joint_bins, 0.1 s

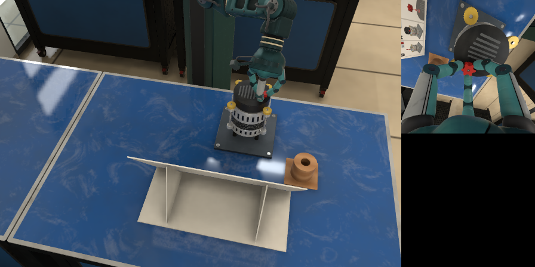R joints -99 44 66 -34 -89 -124, 55 557 212, 0 0 -100, -80 -60 0, 24, tips 0 -20 151, 18 10 152, -17 10 152. Torso joints 774. Base. Camera 614 1116 981, -33 -53 -78, -84 54 -1

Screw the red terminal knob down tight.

128 139 106 125 114 164 16 128 128 128 128 128 128 128 128 128 128 128 128 128
